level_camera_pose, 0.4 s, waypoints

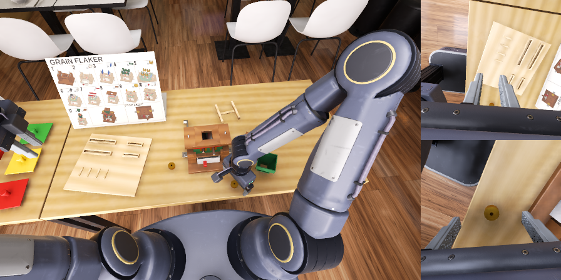R 93 683 256, 0 100 -1, -59 1 81, 100. L -458 436 252, 1 100 0, -16 0 99, 26. Base. Camera 733, 0 84 54, 100 0 0
R523671314500600499441501581100 L385609313501600500484500599026 B500500500

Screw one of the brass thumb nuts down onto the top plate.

R523674314500600500441501581100
